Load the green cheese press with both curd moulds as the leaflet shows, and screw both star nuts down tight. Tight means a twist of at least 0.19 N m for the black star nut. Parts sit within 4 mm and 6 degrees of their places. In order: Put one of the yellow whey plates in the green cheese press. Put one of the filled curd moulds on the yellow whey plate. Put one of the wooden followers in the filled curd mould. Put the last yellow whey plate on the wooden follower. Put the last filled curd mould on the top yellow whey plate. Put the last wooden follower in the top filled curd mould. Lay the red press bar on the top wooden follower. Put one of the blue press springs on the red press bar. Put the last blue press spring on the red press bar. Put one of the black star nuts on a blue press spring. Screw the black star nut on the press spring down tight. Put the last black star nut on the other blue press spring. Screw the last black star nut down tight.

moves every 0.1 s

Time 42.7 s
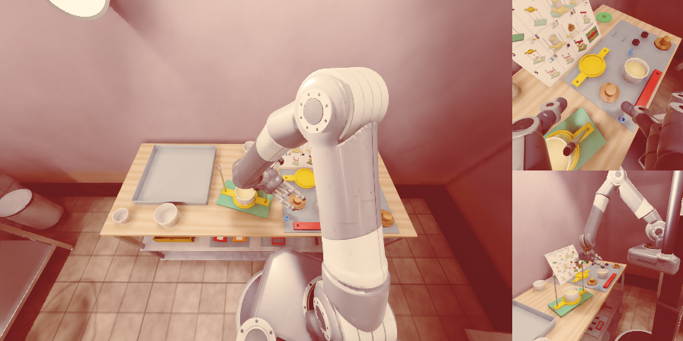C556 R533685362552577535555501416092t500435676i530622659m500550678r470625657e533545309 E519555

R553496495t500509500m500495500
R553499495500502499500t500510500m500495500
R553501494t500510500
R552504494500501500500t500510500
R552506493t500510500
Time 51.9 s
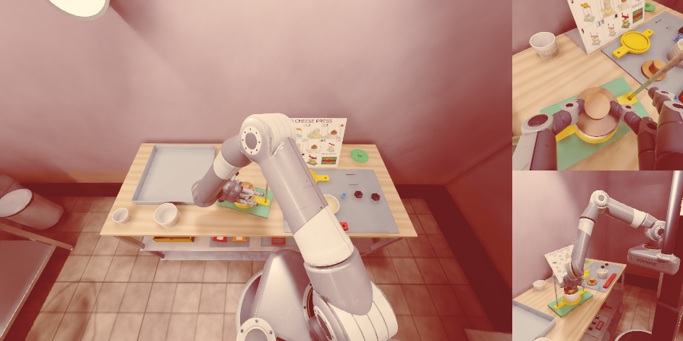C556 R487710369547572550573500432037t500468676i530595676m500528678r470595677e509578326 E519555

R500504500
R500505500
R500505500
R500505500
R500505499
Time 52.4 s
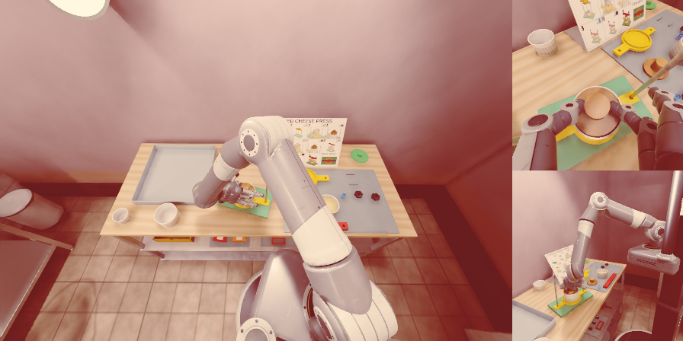C556 R487713369547572550573500432037t500468676i530595676m500528678r470595677e508580326 E519555

R500505499
R500504500
R500504500
R501505500
R501505500
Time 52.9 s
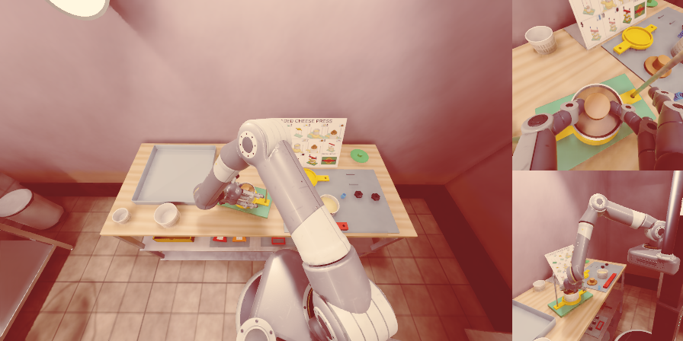C556 R487716369547572550573500432037t500468676i530595676m500528678r470595677e507582327 E519555

R500504500
R500504499
R500504499
R500502500
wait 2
Rt500507499m500489497
Rt500499500m500499500
Rt500498500m500501500
Rt500497500m500502500
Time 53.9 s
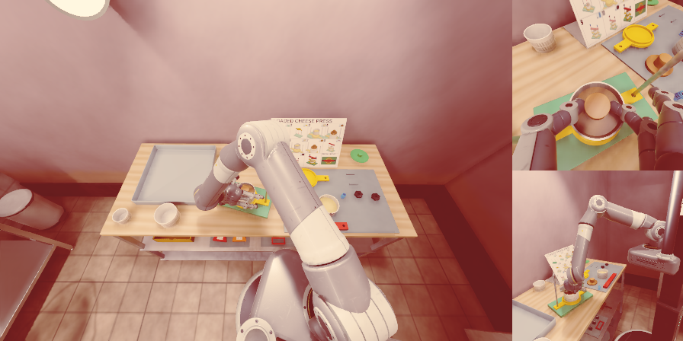C556 R487718369547572550573500432041t500466676i530595676m500530678r470595677e506584327 E519555

Rt500497500m500503500
Rt500495500i500509496m500506500r500508496
Rt500496500i500517491m500506500r500517491
Ri500517490m500504500r500522486
Rt500499500i500516489r500519487
Ri500514489r500513489
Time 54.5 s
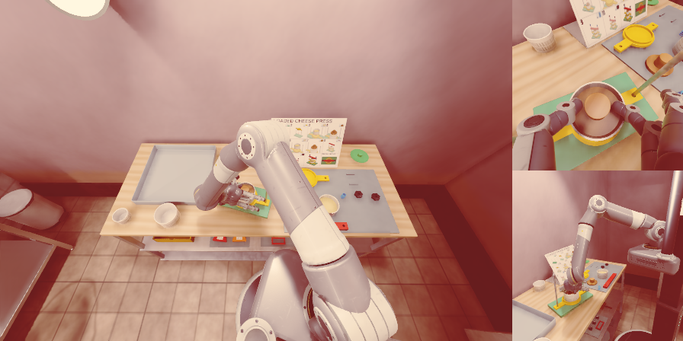C556 R487718369547572550573500432052t500461676i530613666m500537678r470616665e506584327 E519555

R501495500500499500500t500498500i500511492m500502500r500508493
R501486499499497500500i500507494r500504497
R505474495498493501500r500503497e519473497
R513464488497488502500i500500499r500505496e531458493
R522463480495486503500i500505496e539452489
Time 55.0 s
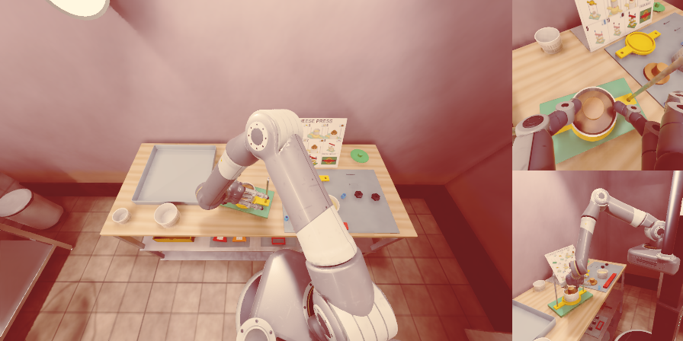C556 R490707366541574553580499440055t500460676i530620661m500538678r470623659e514572325 E519555

R530471472493486503500i500505496e544454487
R537483469492486503500
R541493470490486504500
R542500475489486503500
R543505481489486503500e551485494
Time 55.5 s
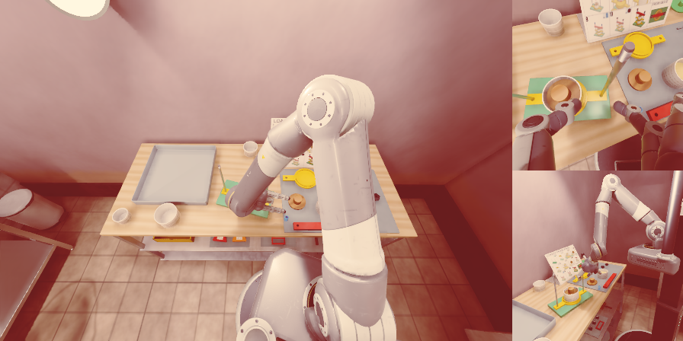C556 R508699351521584549594497465055t500460676i530624657m500538678r470625657e538553318 E519555

R543508490490486502500e553492496
R542510500491485501500
R542511509492484500500
R542512517494484500500
R541512525496483500500
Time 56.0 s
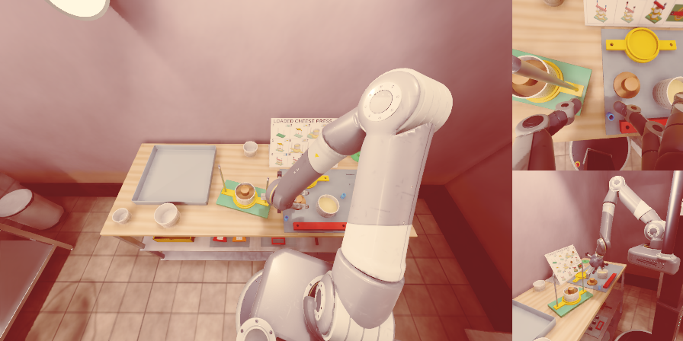C556 R529704351508591540599495491055t500460676i530625657m500538678r470625657e565551316 E519555

R540512530498483500500
R539513533499483500500
R538513535500483500500
R537512537502483500500
R536513539503483500500
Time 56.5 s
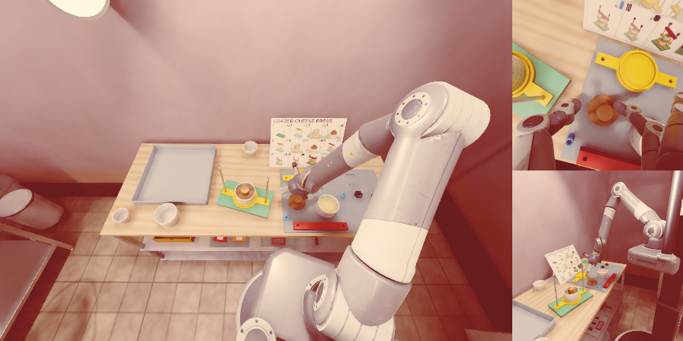C556 R550711369496592538597494524055t500460676i530625657m500538678r470625657e582557316 E519555

R534514539503483501500
R532513539503483501500
R532513538504483501500
R530514536504483502500
R525513532503484502500
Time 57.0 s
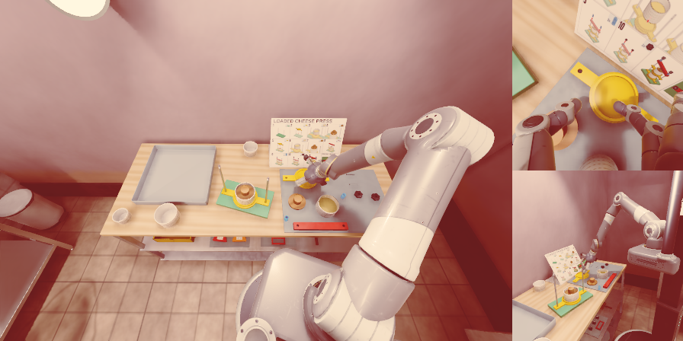C556 R568719389482590539583493555055t500460676i530625657m500538678r470625657e598572317 E519555

R519512527503485501500
R512510519502487501500
R506506510501491500500
R503503505501495500500
hold
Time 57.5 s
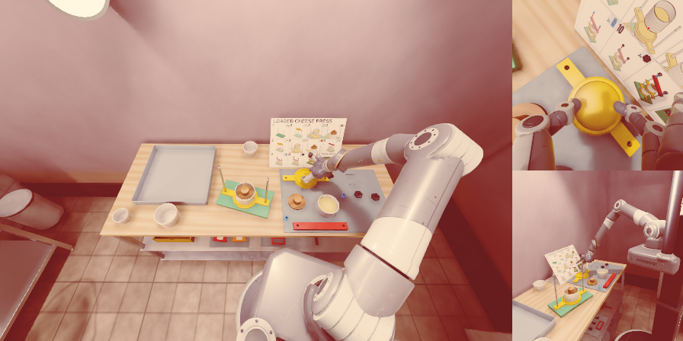C556 R575724400471589536567492574055t500460676i530625657m500538678r470625657e605583319 E519555

R500500500500500500500
hold
hold
Rt500497501i500499501m500502501r500498501
Rt500485505i500491508m500515504r500491508
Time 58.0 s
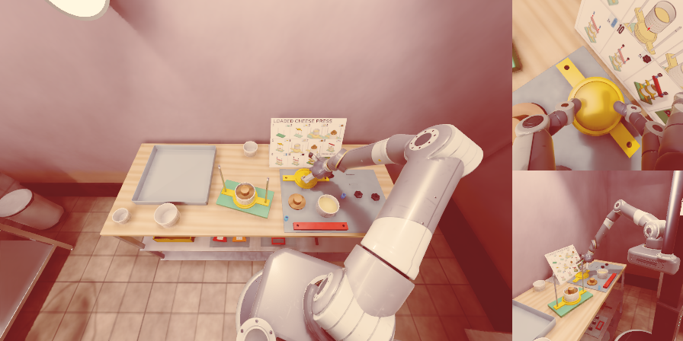C556 R575724400471589536567492574056t500459676i530625657m500539678r470624658e605583319 E519555

Rt500466505i500481514m500530504r500479515
Rt500453500i500471518m500544500r500472518
Rt500461496i500476514r500477513
Rt500475494i500483508m500521496
Rm500511497r500499499
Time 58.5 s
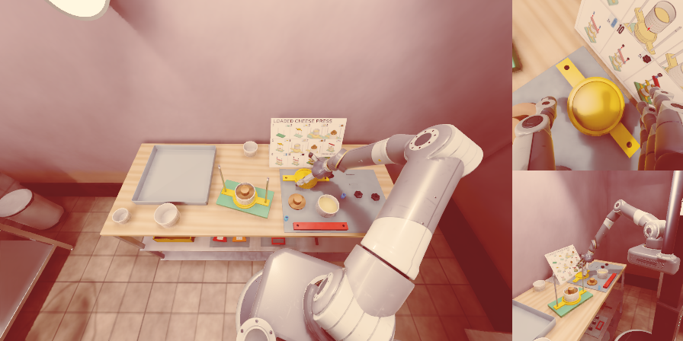C556 R575724400471589536567492574149t500411678i530594677m500584680r470593678e605583319 E519555

Rm500506498r500498500
Rt500498499r500497501
R499504501t500507500i500491500m500492500r500488501
R497511503t500505501i500499500m500499500r500497501
R496517504t500505502i500498501m500498501r500498501
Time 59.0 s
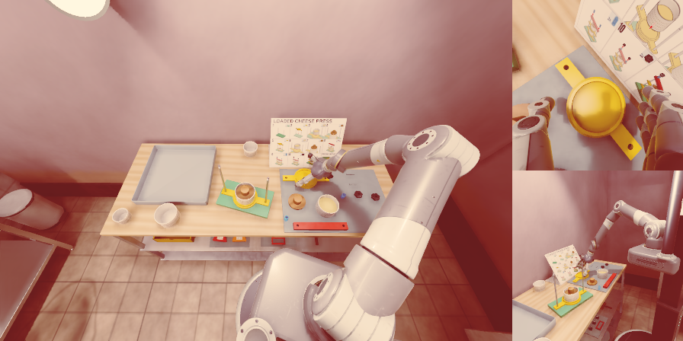C556 R575727401471589536567492574149t500413677i530585679m500585679r470585679e605585320 E519555

R496520505501500499500t500503499i500496499m500497499r500496499
R496519504t500510499i500489500m500489500r500489500
R497514503i500490499m500490499r500490499
R498508502500500500500t500508499i500490499m500490499r500490499
Rt500506499i500489499m500489499r500490499
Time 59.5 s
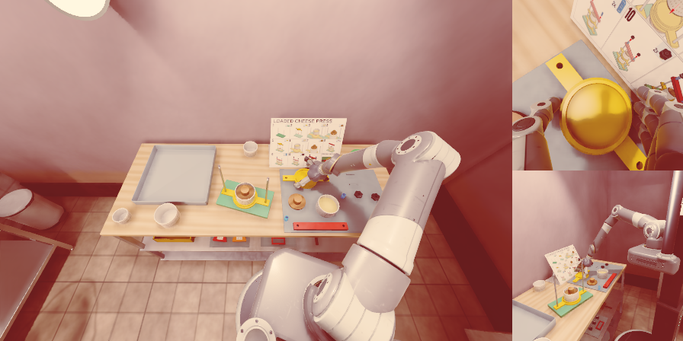C556 R573735403471589536567491574129t500422676i530575678m500575678r470576678e604592323 E519555

Rt500506500i500490500m500490500r500502500
Rt500498501i500501501m500501501r500499501
Rt500502502i500502501m500502501r500496501
Rt500506503i500500501m500499501r500492501
hold
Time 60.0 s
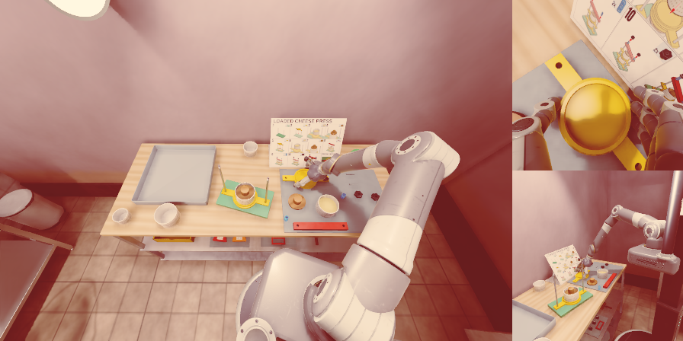C556 R573735403471589536567492574124t500423677i530570679m500570679r470574678e604592323 E519555

Rt500512501i500493500m500493500r500490501
hold
Ri500495500m500494500r500489501
Rr500488501
hold
Rr500489501
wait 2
R499491499
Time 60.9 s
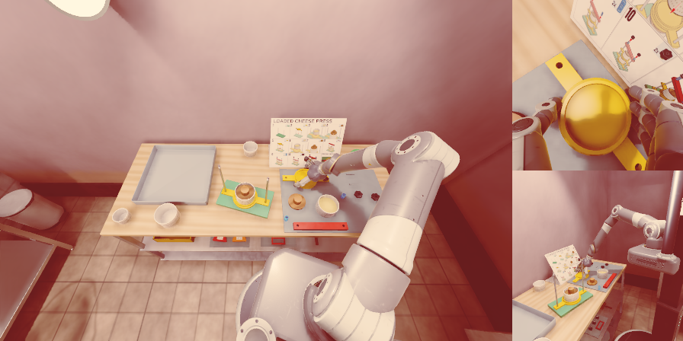C556 R573735403471589536567492574120t500424677i530563679m500568678r470573678e604592323 E519555

R496480499
R489468497
R481460495
R475456494
R471457493
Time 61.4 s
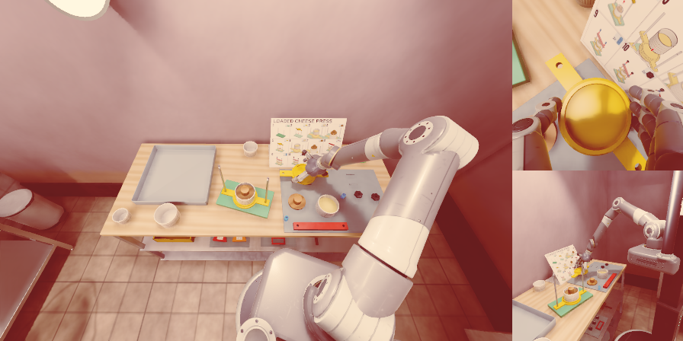C556 R565718401471589537567491574120t500424677i530563679m500567678r470573678e598576320 E519555

R470458492499501500500
R470458492499502500500
R470458493500502500500
R469458493500503500500
R469458493499504500500
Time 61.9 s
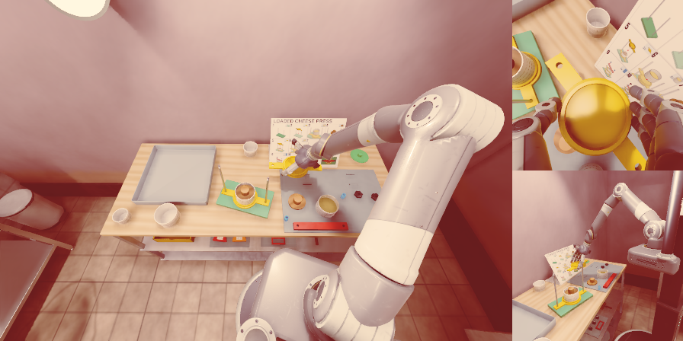C556 R549695397473589538570491570120t500424677i530563679m500567678r470573678e582554313 E519555

R468459493499504500500
R467461491500505500500
R465463489500506500500
R463466487500506500500
R459470486500505500500
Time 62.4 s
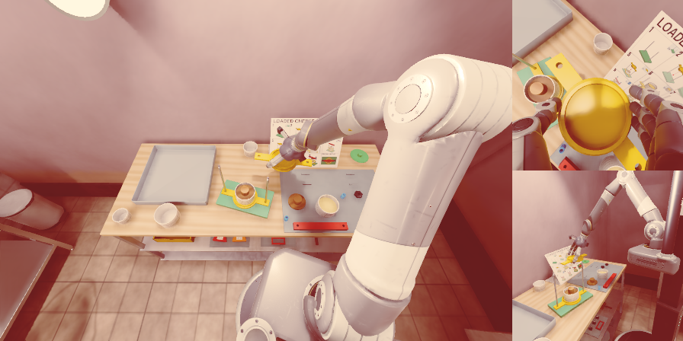C556 R530674391477588541577491563120t500424677i530563679m500567678r470573678e560537301 E519555

R457475484499505500500
R456480482499504500500e462486477
R455484481500504500500e469490479
R455488480500503500500e471493480
R453491479500502500500e471495482
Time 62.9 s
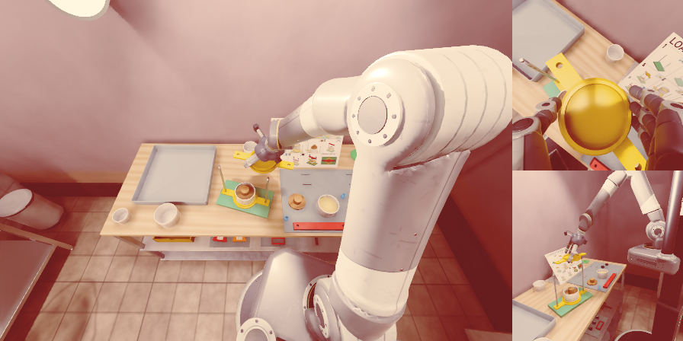C556 R506664381480588542582492556120t500424677i530562679m500567678r470573678e541530288 E519555

R454495479500502499500e473497485
R459499482500502500500e474499488
R468503485e476501492
R481507491e482503498
R492510496e490504504
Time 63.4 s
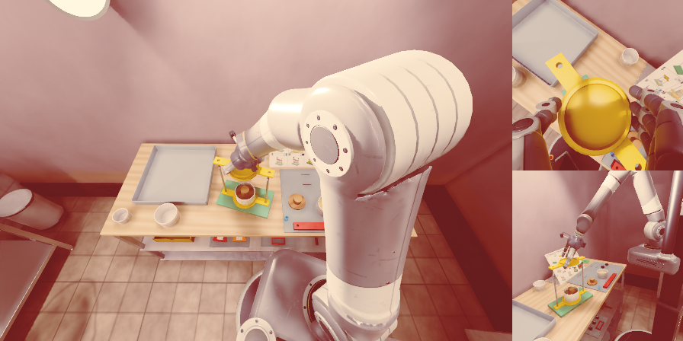C556 R487664373481588543584492554120t500424677i530562679m500567678r470573678e528530283 E519555

R498507499e496503504
Re500501501
hold
hold
R501502499499501499500
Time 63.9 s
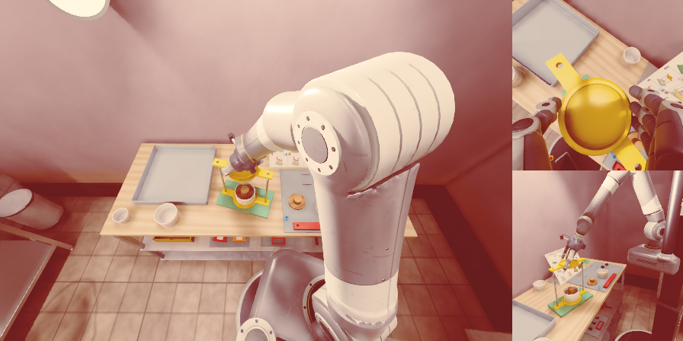C556 R486666372481588543584492554120t500424677i530562679m500567678r470573678e527531284 E519555

R501504499
R500505499500501499500
R500504500
R500505500
R501505500
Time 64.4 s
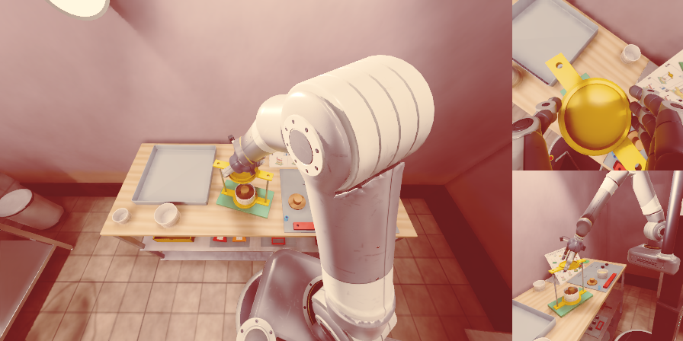C556 R486669372483589542584491553120t500424677i530562679m500567678r470573678e524532285 E519555

R501506499
R500505499
R500505499
R500505500
hold
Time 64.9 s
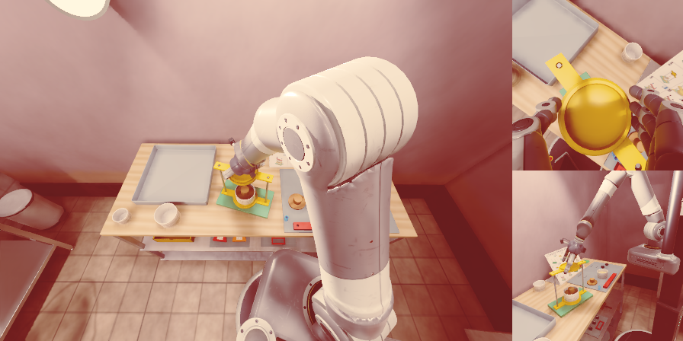C556 R486672372483589542584491553120t500424677i530562679m500567678r470573678e523533287 E519555

hold
hold
R500508499
R500519500
R501529500
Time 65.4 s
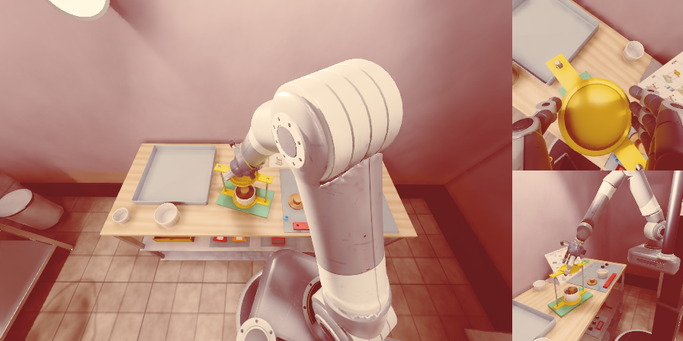C556 R486677372483589542584491553120t500424677i530562679m500567678r470573677e521535290 E519555

R501534500
R500536499
R500537499
R501537499
R501536500500499501500e489524523
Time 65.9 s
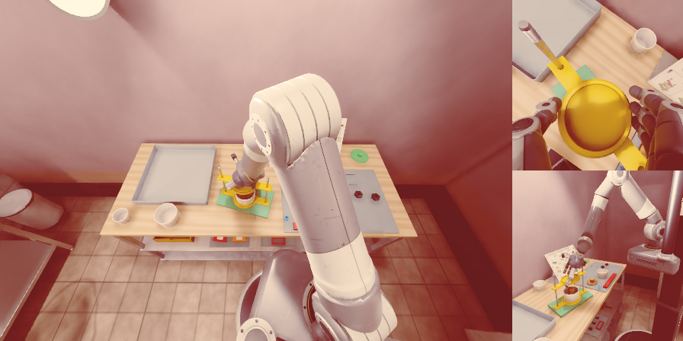C556 R486697372483589542584491553119t500424677i530562679m500567678r470573677e515546303 E519555

R500531499e489522519
R500526499e491519516
R500519499e494515511
R501513499e496511507
R501506499e498505504
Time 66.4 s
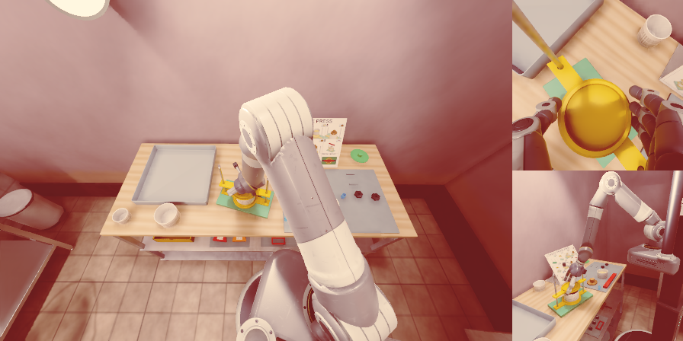C556 R486710372482589542584492554119t500424677i530562679m500567678r470573677e510556311 E519555

Re500501501
hold
hold
R500500500t500507501m500496501r500491501
Rt500502500m500499500r500497500
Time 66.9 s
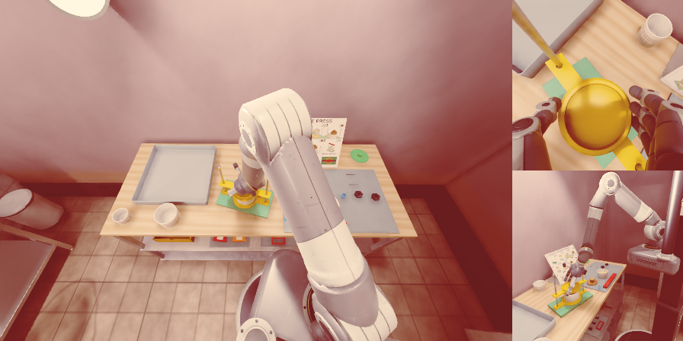C556 R486711372482589542584492554120t500424676i530562679m500567678r470573677e510556311 E519555

Rt500499500i500501500m500501500r500501500
Rt500498500i500503500m500502500r500502500
Rt500497500i500504500m500504500r500503500
Rt500497500i500505500m500505500r500504500
Rt500490500i500515500m500513500r500510501
Rt500489501i500522500m500514501r500514501
Rt500492501i500517500
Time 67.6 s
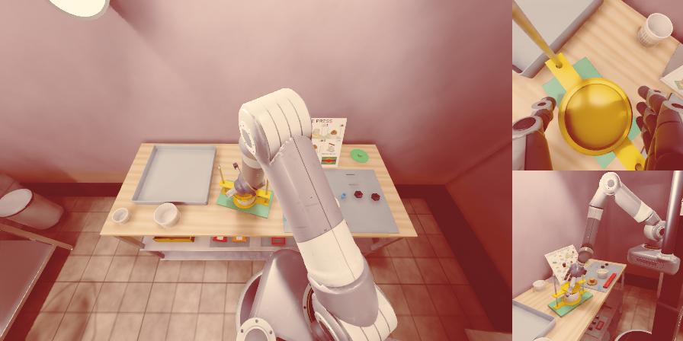C556 R486711372482589542584492554148t500412677i530583679m500583679r470589678e510556311 E519555

Rt500496501
Rt500498500i500505499m500506499
R500497501501501500500t500497499
R499489505501503501500
R500478511501505501500t500505499i500494500m500493500r500493500
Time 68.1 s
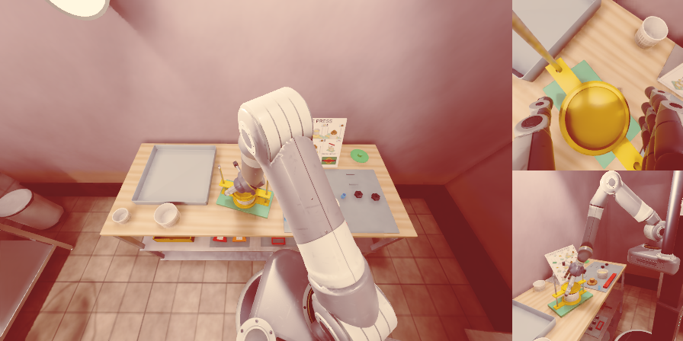C556 R486707374482588543586492551152t500408676i530590678m500590678r470591678e510555310 E519555

R504467519502509502500t500511499i500488500m500488500r500488500
R510462524503511503500m500488500r500489500
R520462525503512503500t500509499i500490499m500491499r500490499
R531466524503511502500t500507500i500497500m500496500r500497500
R539473519503507502500t500501500i500497500m500497500r500496500
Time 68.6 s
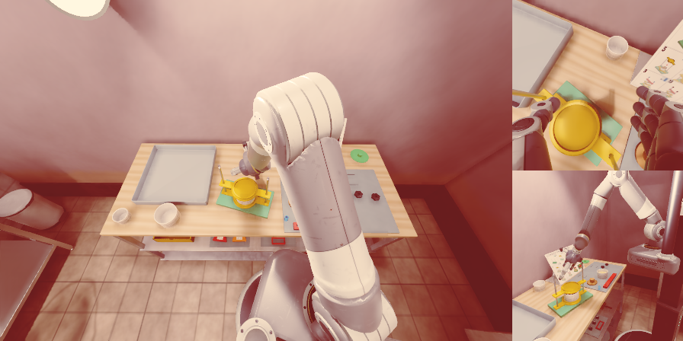C556 R494690385487586550594494534129t500422676i530575678m500575678r470575678e516545302 E519555

R546481512502505502500t500500499m500499500
R550488506501503502500t500501500
R550493501501502501500t500501500m500499500r500499500
R550498495501501501500t500501500i500501500r500501500
R550502491t500505501i500498500m500498500r500498500e543496502
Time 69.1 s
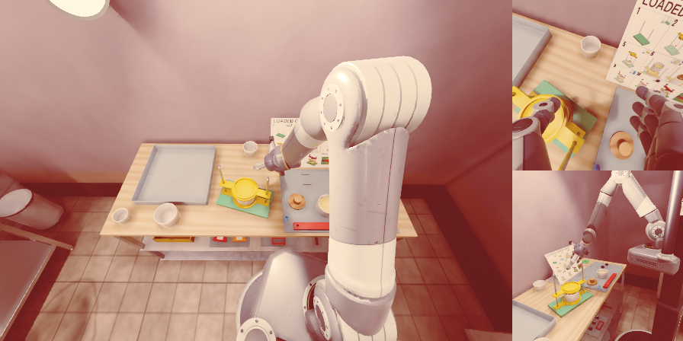C556 R524684387488584553596496528127t500423676i530575678m500573678r470574678e539539303 E519555

R551505489501501501500t500503500i500499500m500499500r500499500e541498501
R550508486500501502500t500506501i500497500m500497500r500497500e540500501
R549511482500501502500t500499500i500500499m500501500r500501500e539502501
R548512479500502501500e537503500
R547514478501503501500i500501500e534505500
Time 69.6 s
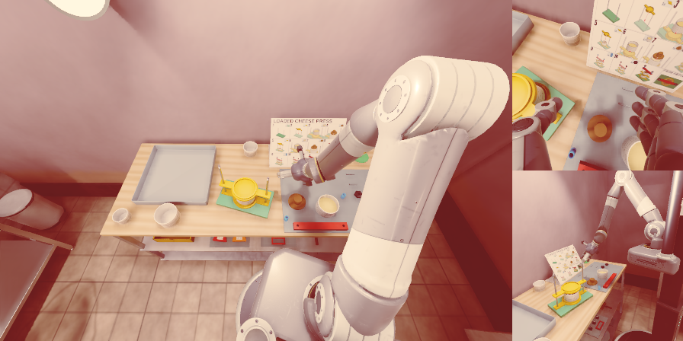C556 R551689378488583554597497526124t500425676i530573678m500573678r470573678e560540304 E519555

R545515477501503501500e532507501
R544517475501504501500e530508502
R542518474501505501500e529510503
R541519472501505501500e529513504
R541520471501506501500e529515504
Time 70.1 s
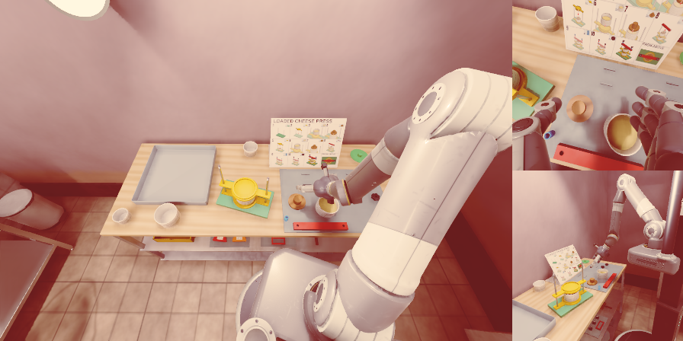C556 R575699364491582557598499518125t500424676i530574678m500573678r470574678e577545305 E519555

R539522470502507501500
R537523470502508501500
R534523471502509500500
R529522473502509500500
R520519480502508500500
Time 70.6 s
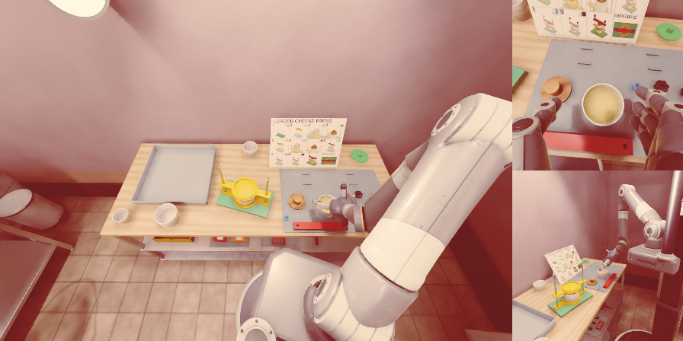C556 R593711349499579561600500503126t500424676i530574678m500573678r470574678e594556307 E519555

R512514489502506500500e514518507
R506508495501503500500e505510505
hold
hold
R500500501
